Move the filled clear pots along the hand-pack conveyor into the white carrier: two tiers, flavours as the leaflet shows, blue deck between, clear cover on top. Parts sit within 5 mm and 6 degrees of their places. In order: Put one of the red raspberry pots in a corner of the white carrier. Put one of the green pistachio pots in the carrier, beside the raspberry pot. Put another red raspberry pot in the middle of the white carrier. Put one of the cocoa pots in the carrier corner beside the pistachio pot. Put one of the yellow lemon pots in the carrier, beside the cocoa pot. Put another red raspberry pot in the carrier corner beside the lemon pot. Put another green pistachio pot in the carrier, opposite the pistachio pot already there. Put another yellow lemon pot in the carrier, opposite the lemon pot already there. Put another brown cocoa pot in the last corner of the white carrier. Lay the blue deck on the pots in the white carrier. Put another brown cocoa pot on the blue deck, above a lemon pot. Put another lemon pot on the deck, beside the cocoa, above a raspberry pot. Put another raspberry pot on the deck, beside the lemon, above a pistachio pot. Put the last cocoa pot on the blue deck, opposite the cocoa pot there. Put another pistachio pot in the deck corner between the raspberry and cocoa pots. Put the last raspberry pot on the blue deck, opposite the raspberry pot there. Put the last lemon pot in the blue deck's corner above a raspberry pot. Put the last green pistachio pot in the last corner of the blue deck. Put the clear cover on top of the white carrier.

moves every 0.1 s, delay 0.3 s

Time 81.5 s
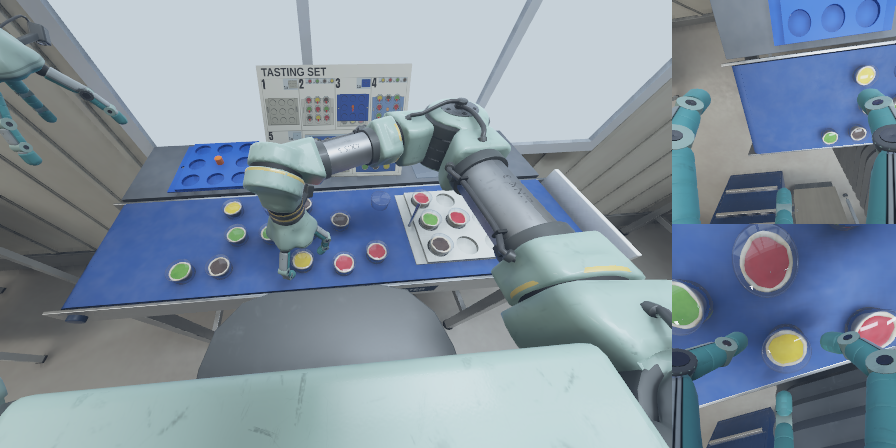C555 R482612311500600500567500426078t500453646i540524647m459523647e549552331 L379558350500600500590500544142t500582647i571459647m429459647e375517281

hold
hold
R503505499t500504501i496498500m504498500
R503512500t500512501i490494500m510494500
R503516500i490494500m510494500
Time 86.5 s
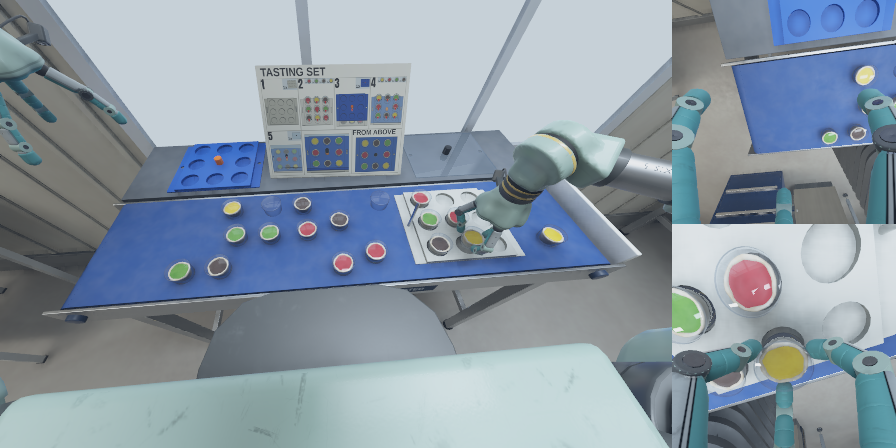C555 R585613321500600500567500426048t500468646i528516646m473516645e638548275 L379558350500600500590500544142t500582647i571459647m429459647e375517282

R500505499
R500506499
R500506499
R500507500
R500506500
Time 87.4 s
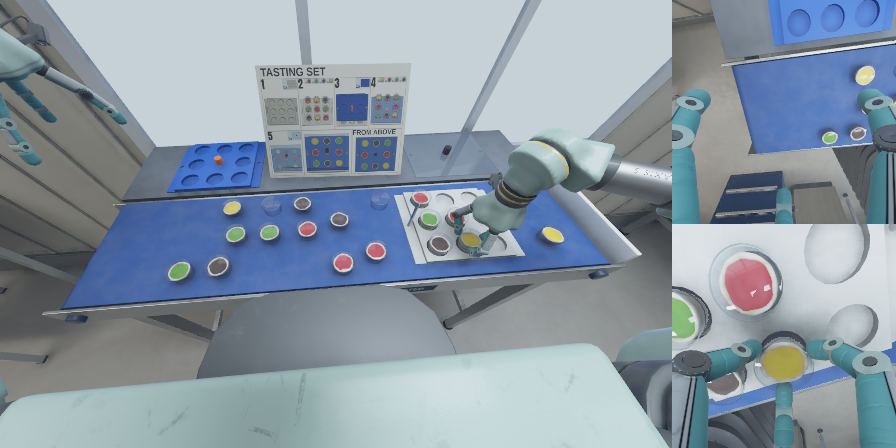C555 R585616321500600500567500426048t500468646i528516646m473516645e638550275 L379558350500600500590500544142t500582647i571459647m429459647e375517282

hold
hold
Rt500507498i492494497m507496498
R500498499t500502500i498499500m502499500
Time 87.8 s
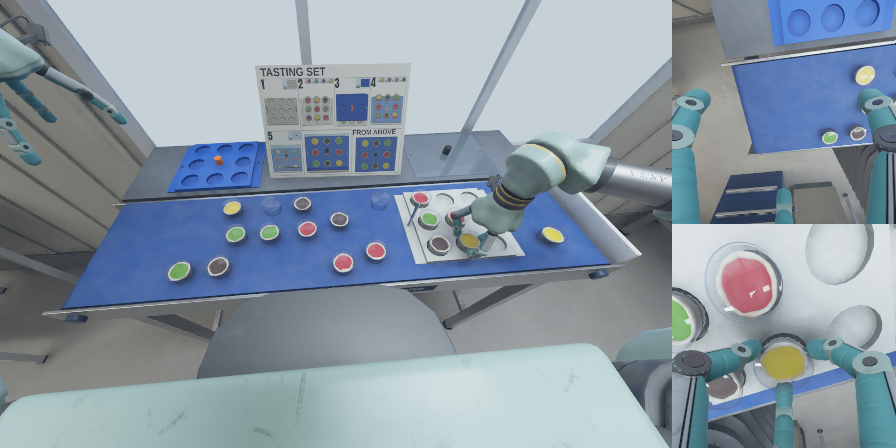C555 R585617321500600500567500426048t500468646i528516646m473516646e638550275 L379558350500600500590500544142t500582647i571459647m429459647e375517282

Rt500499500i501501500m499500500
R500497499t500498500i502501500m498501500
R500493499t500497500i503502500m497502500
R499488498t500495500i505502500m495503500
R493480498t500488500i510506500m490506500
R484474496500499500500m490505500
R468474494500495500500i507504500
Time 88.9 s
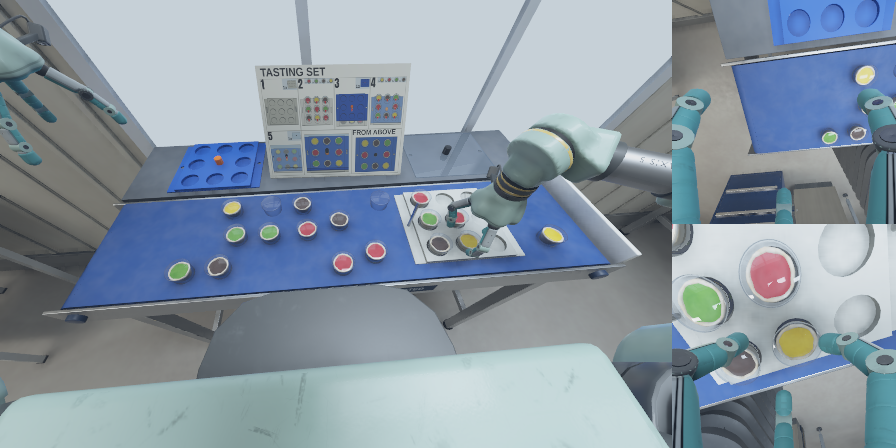C555 R577608320500600500570500429076t500454646i540523646m460523646e635547281 L379558350500600500590500544142t500582647i571459647m429459647e375517282

R428499487500478501500
R428500487500478501500
R428501486500478501500
R428501485500478501500
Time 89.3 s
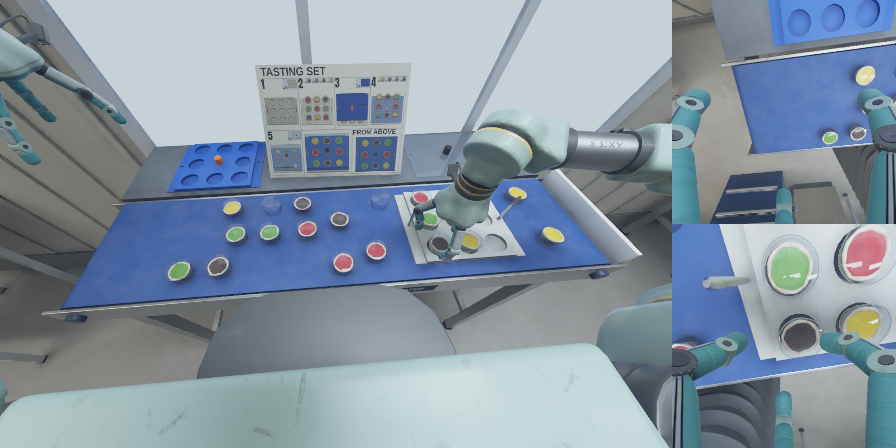C555 R552606317501600500585500447077t500453646i540523646m459523647e623544300 L379558350500600500590500544142t500582647i571459647m429459647e375516281

R428502484500478501500
R429502483500479500500
R432502483500481500500
R439504484500486501500
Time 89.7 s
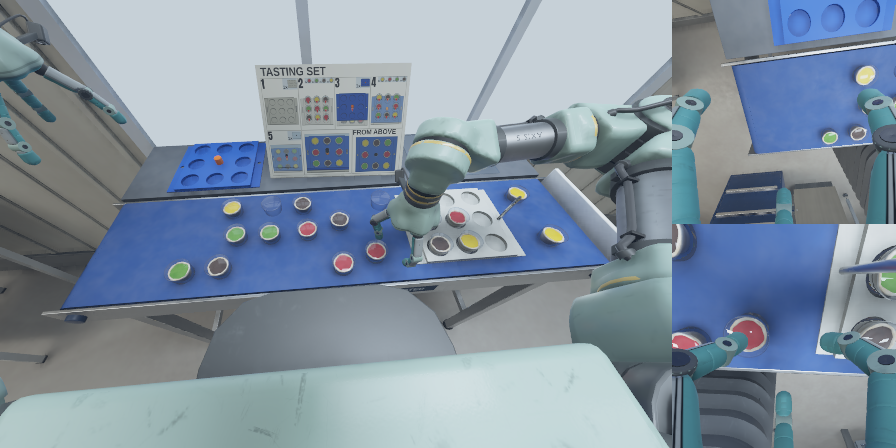C555 R532607314500600500594500466077t500453646i540523646m459523647e602544317 L379558350500600500590500544142t500582647i571459647m429459647e375516281

R449507487500491501500
R465510491
R480510494
R492508497
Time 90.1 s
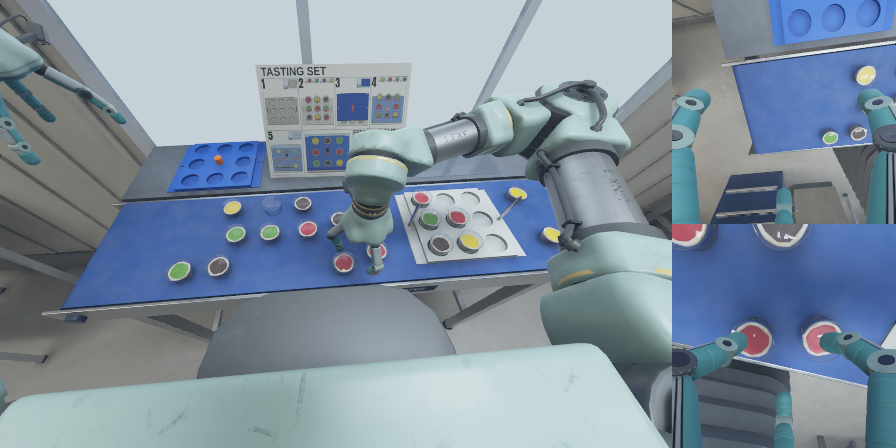C555 R512608310500600500599500483077t500453646i540523646m459523647e579545327 L379558350500600500590500544142t500582647i571459647m429459647e375516281

R498504498
hold
hold
hold
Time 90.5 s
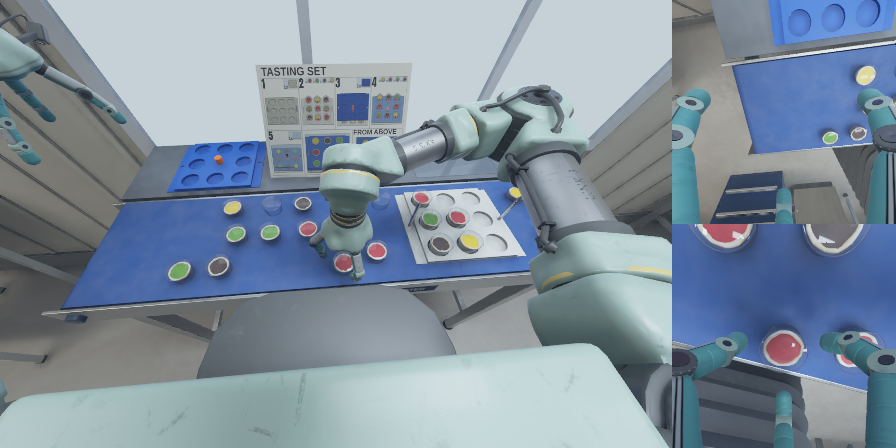C555 R507611309500600500599500485077t500453646i540523646m459523647e573547329 L379558350500600500590500544142t500582647i571459647m429459647e375516281

hold
hold
R502499499
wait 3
R502506499t500504501i497498501m504498500
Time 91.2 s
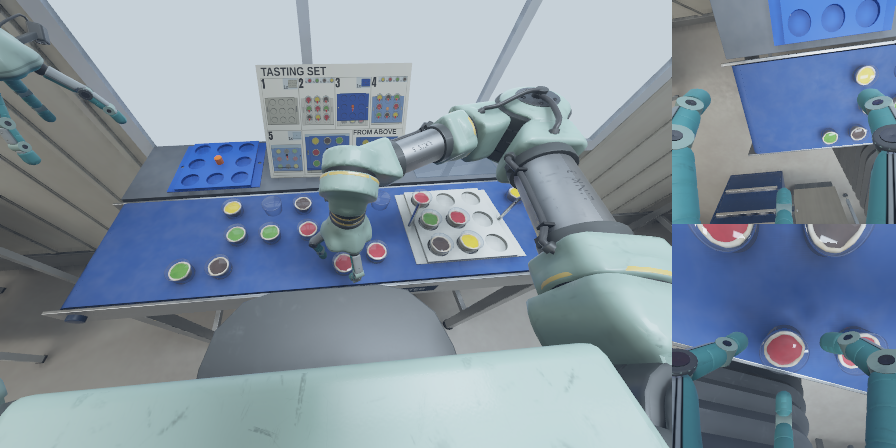C555 R507612309500600500599500485077t500453646i540523646m459523647e573548329 L379558350500600500590500544142t500582647i571459647m429459647e375516281

R502512499t500512501i490494501m511494500
R502516499t500512500
R502516500t500507500i493496500m507496500
R501511499t500508498i490494497m510494497
R501506499t500503500i497498500m504498500
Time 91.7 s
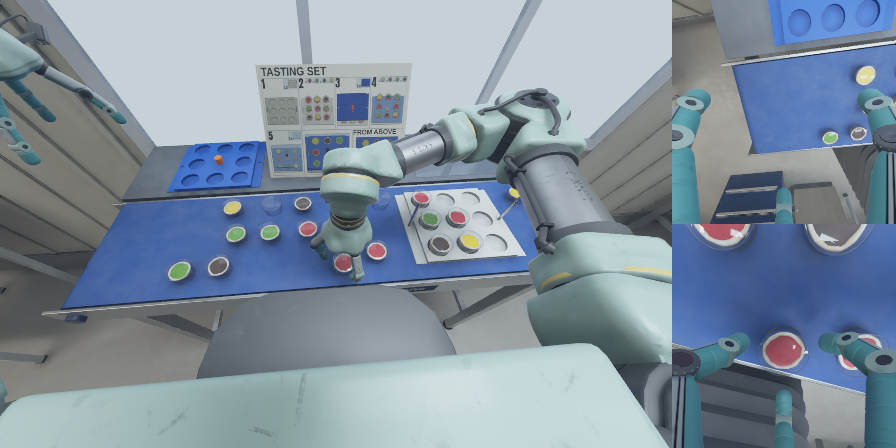C555 R507614309500600500599500485065t500460647i535520647m465520647e574550329 L379558350500600500590500544142t500582647i571459647m429459647e375516281

Rt500508498i490494497m510494497
Rt500513496i484490494m517490494
Rt500515495i482489493m518489493
R501498499t500512496i485491494m515491494
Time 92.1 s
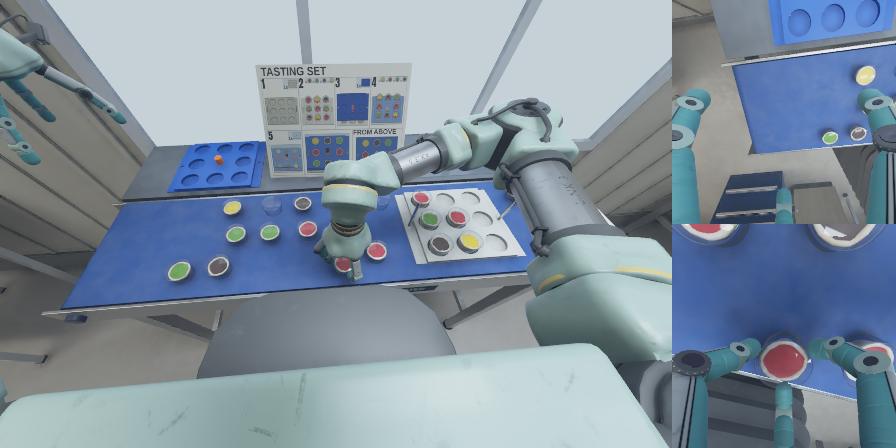C555 R507617309500600500599500485050t500467647i529517646m471517646e574552329 L379558350500600500590500544142t500582647i571459647m429459647e375516281

R501494499t500510497i487493495m513493495
R502488499t500509497i488493496m511494496
R505477500t500508498i489494497m510494497
R511468501i490494497
R527464504500502500500
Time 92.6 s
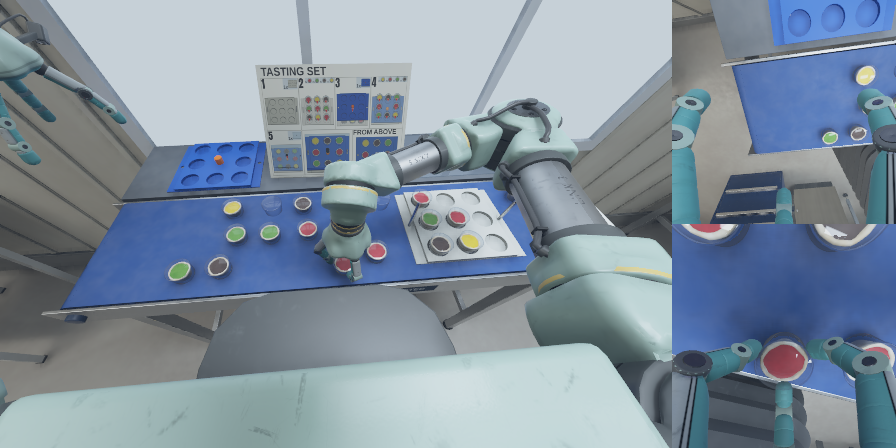C555 R507616309500600500599500485048t500468646i528516646m472516646e574551329 L379558350500600500590500544142t500582647i571459647m429459647e375516281

R544466508499504500500t500508498m509495497
R559474511499507500500t500507498i491495497
R567481512500509500500m508495497
R572488512500511500500
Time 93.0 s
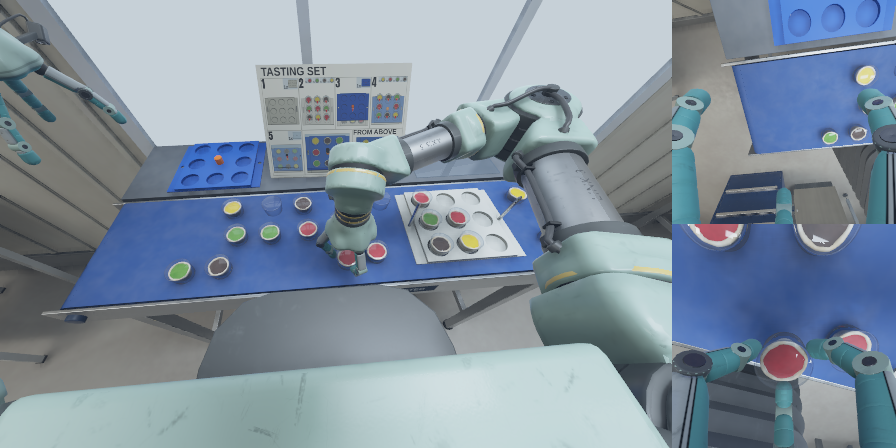C555 R512608310500600500599500484049t500467646i528516646m472516646e582544327 L379558350500600500590500544142t500582647i571459647m429459647e375516281

R573492512500511500500
R574496511500512500500
R574498510500512499500
R574499509500512499500
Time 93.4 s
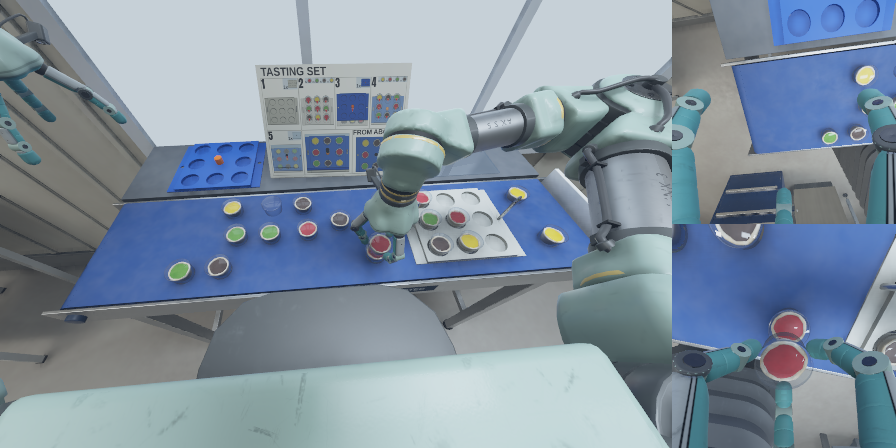C555 R532602313499600500597501474049t500467646i528516646m472516646e605540315 L379558350500600500590500544142t500582647i571459647m429459647e375516281

R575499508500511499500
R575499508500511500500
R575499507500512500500
R574500507500512500500
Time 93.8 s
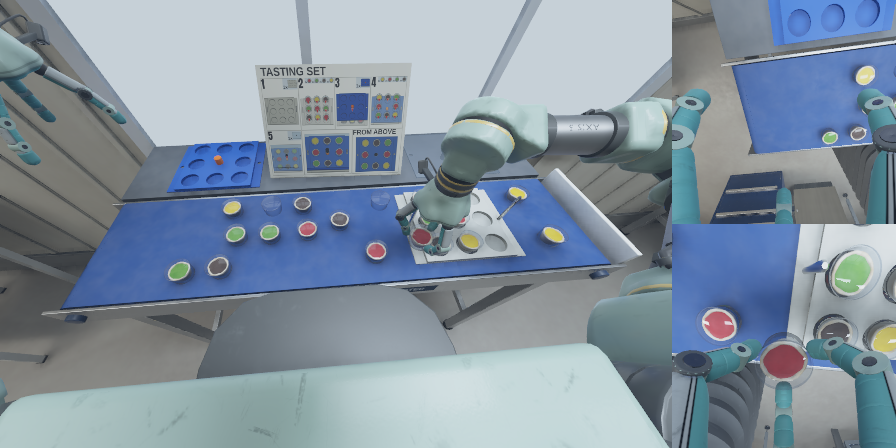C555 R558602317500600500592500461049t500467646i528516646m472516646e625541296 L379558350500600500590500544142t500582647i571459647m429459647e375516281

R574501507500512499500
R573505509500511499500
R570510509500509499500
R558519507500507499500
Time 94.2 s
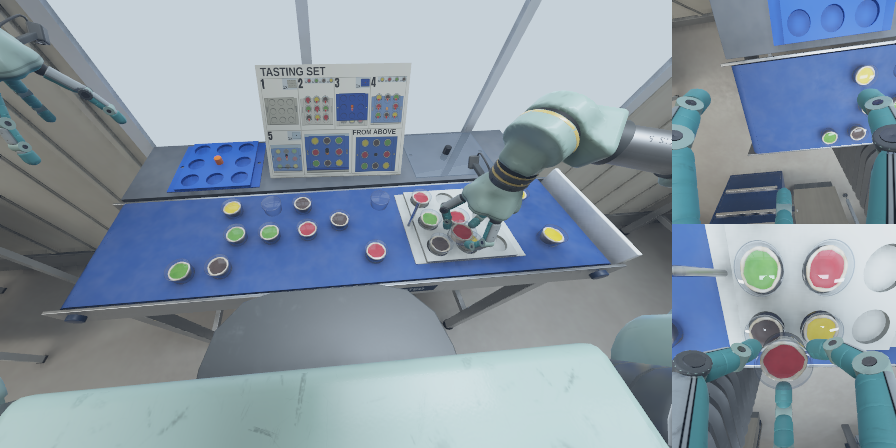C555 R578602319499600500587501450049t500467646i528516646m472516646e637544276 L379558350500600500590500544142t500582647i571459647m429459647e375516282

R544525505
R527525502t500508498i491494497m510495497
R514521501
hold
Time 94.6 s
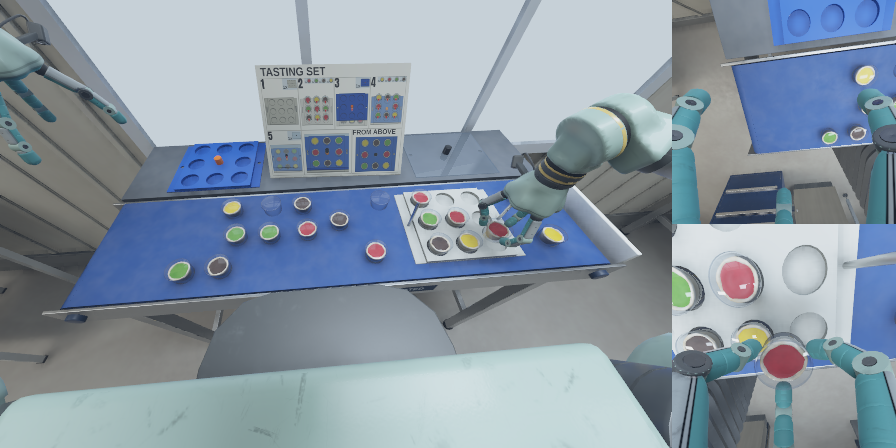C555 R599606321499600500582500442049t500467646i528516646m472516646e642547264 L379558350500600500590500544142t500582647i571459647m429459647e375517282

R501506499
hold
hold
Rt500507498m508495497
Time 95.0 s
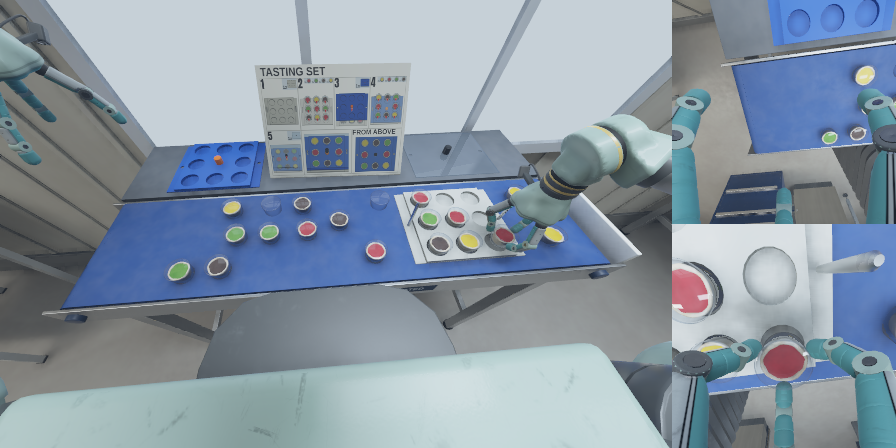C555 R604612322500600500581500441049t500468646i528516646m472516646e642548263 L379558350500600500590500544142t500582647i571459647m429459647e375516282

hold
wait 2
R499498499
hold
R498498499
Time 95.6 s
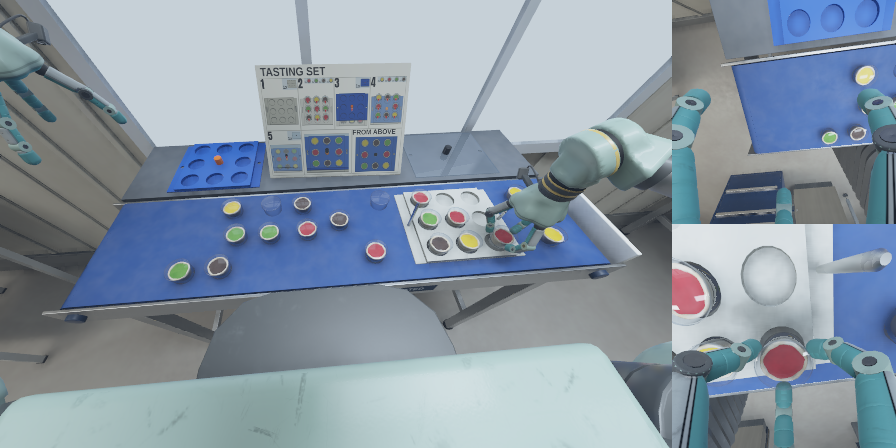C555 R604613322500600500581500441049t500467646i528516646m472516646e642548263 L379558350500600500590500544142t500582647i571459647m429459647e375516282

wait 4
R500500499
R500502499
R500504499
R500506499
